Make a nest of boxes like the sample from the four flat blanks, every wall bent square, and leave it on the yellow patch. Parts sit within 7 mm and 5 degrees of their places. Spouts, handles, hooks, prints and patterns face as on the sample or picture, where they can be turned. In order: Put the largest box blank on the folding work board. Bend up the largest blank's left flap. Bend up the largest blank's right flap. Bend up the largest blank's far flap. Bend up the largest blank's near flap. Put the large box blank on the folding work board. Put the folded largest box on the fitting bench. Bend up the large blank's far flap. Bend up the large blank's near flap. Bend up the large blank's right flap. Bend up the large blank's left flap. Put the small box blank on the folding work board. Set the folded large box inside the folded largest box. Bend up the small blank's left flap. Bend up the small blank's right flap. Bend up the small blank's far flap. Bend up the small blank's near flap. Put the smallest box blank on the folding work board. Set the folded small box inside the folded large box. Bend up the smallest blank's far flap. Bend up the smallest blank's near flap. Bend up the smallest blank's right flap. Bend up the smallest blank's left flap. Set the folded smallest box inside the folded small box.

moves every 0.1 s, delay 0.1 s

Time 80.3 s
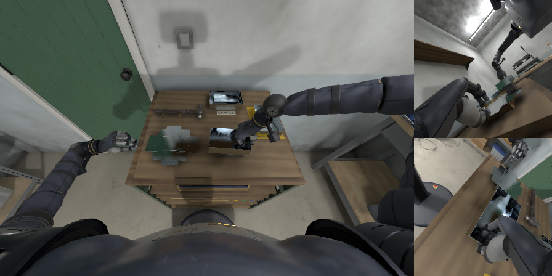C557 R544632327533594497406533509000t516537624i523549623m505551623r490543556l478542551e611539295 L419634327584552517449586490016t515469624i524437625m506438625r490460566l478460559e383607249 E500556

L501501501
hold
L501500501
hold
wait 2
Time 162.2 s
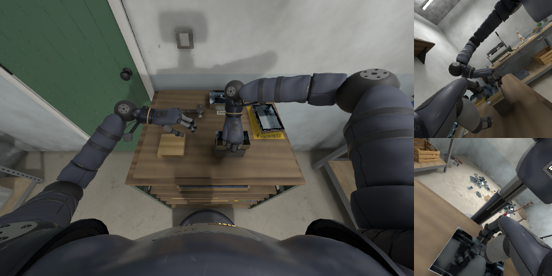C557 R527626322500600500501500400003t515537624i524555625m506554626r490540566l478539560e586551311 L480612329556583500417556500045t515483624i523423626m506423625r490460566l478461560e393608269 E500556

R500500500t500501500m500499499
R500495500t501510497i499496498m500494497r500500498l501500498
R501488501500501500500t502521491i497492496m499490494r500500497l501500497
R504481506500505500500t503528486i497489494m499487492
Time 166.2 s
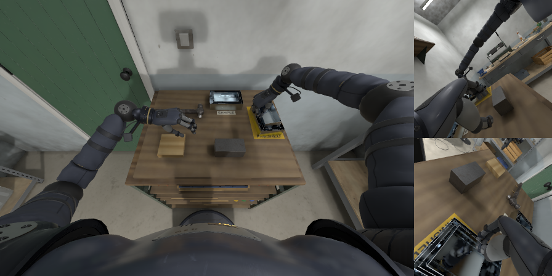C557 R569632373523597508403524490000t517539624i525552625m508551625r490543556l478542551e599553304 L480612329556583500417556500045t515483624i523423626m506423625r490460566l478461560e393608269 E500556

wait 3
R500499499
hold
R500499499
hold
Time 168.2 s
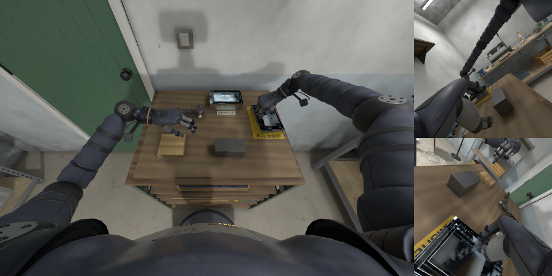C557 R570634373500600507401501489000t516539624i523552625m508551625r490543556l478542551e601561303 L480612329556583500417556500045t515483624i523423626m506423625r490460566l478461560e393608269 E500556

R500501500500497500500
R500501500500497500500
R500501500500497500500
hold
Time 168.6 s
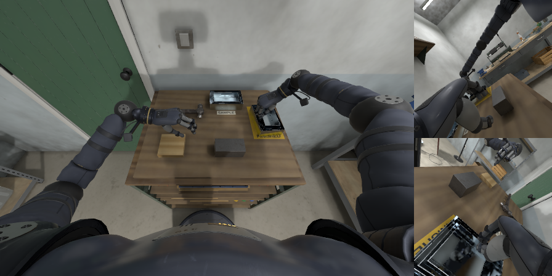C557 R570634373499600507401500485000t516539624i523552625m508551625r490543556l478542551e600562303 L480612329556583500417556500045t515483624i523423626m506423625r490460566l478461560e393608269 E500556

Rt500521491i498491496m498492495
R500500499t500507498i500497499m499497499
Rt500499500i500501500m500501500
R500499500t500498500i500502500m501502500
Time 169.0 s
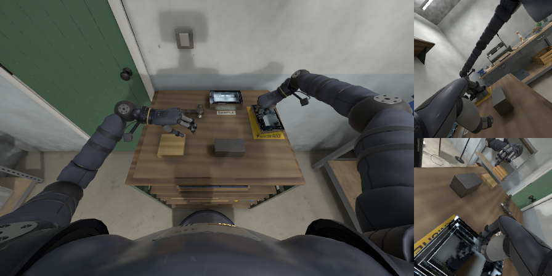C557 R570634373499600507401500484000t516538624i523553625m507551625r490543556l478542551e599562303 L480612329556583500417556500045t515483624i523423626m506423625r490460566l478461560e393608269 E500556

Rt500498499i500504500m501504500
R499498500t500498499i500505500m501505500
R499495500t500497500i500504500m500507500r500498502l500499502
R500484500t499491500i500510500m499512500r500499504l500499503
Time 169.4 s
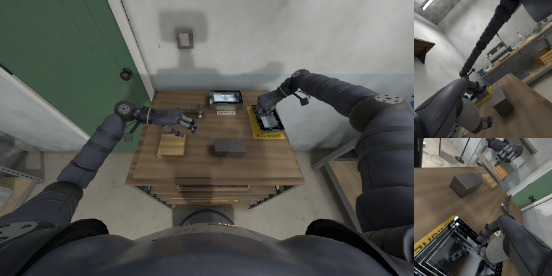C557 R570634373499600507401500484007t516535624i523557625m508556625r490543556l478542551e600561303 L480612329556583500417556500045t515483624i523423626m506423625r490460566l478461560e393608269 E500556

R501472498t499493500r500498507l501498506
R500464490t500495500i501506500m499506500l500500504
R500463479t500497500i501504500m499503500r500500504l500500502
R501468467t500490501i501511500m499510500r500500502l500500502e534474472 Le500500500
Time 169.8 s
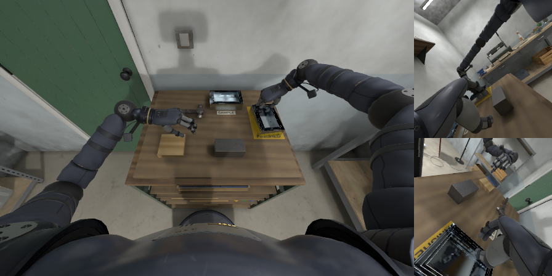C557 R570622370500600507401501484024t515528624i523566625m507567625r490541563l478540556e604555301 L480612329556583500417556500045t515483624i523423626m506423625r490460566l478461560e393608269 E500556

R501474457t500490500m500510500r500500502
R500477453t500492500
R499478453r500499502l500500501
R499481458l500500501
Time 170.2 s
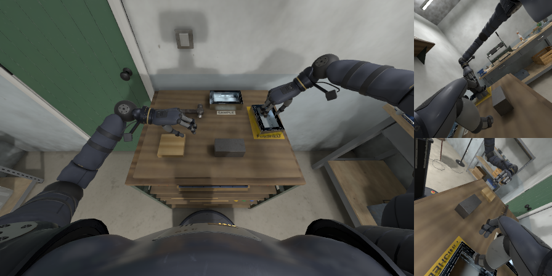C557 R570610352500600508401501485044t515518624i524576625m507576625r490541565l478540558e619546287 L480612329556583500417556500045t515483624i523423626m506423625r490460566l478461560e393608269 E500556

R499485467
R500492482
R500497494l501499501
hold
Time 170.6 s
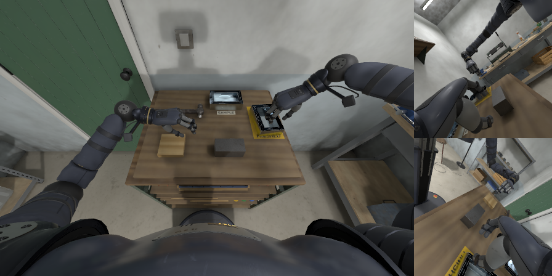C557 R570605341500600508401501484045t515517624i524577625m507577625r490540566l478540559e627544275 L480612329556583500417556501045t515483624i523423626m506423625r490460566l478461560e393608269 E500556

hold
hold
hold
hold
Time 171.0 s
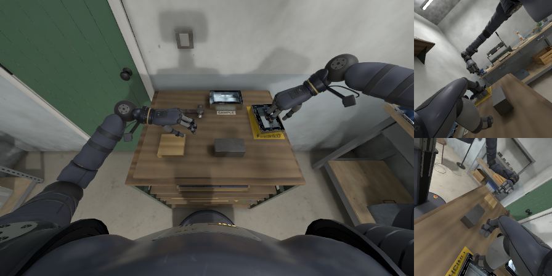C557 R570605340499600507401501484045t515517624i524577625m507577625r490540566l479539560e627544275 L480612329556583500417556500045t515483624i523423626m506423625r490460566l478461560e393608269 E500556

hold
hold
hold
hold
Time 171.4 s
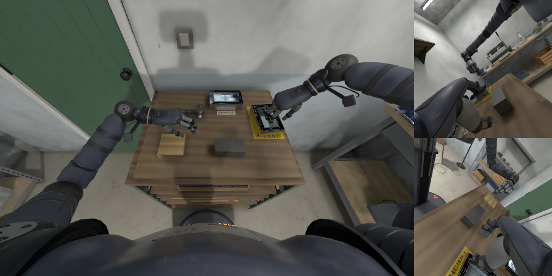C557 R570605340499600507401501484045t515517624i524577625m507577625r490540566l479539560e627544275 L480612329556583500417556500045t515483624i523423626m506423625r490460566l478461560e393608269 E500556

hold
hold
hold
hold
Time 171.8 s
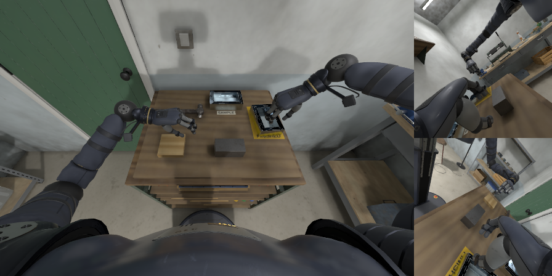C557 R570605340499600507401501484045t515517624i524577625m507577625r490540566l479539560e627544275 L480612329556583500417556500045t515483624i523423626m506423625r490460566l478461560e393608269 E500556

done
